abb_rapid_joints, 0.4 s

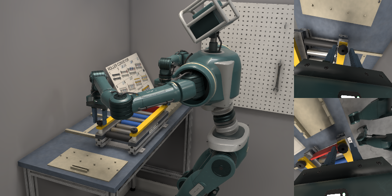R joints 77 38 -81 135 -96 98 -162, 291 -108 928, 0 0 -100, -98 21 0, 42. L joints 78 53 -76 101 -96 95 132, 468 261 931, 0 -1 -100, 100 -8 0, 41. Torso joints 375. Base. Camera -318 1537 1586, 37 -86 -34, -92 -40 1
T_ROB_R: MoveAbsJ [77.1,38.0,-80.6,134.9,-96.3,98.4,-162.0], vmax, fine, tool0;
T_ROB_R: g_MoveTo 41.8;
T_ROB_L: MoveAbsJ [78.0,53.1,-76.0,100.7,-95.9,95.4,132.1], vmax, fine, tool0;
T_ROB_L: g_MoveTo 40.6;
Set_torso [374.7];
Set_base [0.0,0.0,0.0];

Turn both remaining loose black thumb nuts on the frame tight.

T_ROB_L: MoveAbsJ [76.9,53.1,-74.6,101.0,-96.6,95.9,161.1], vmax, fine, tool0;
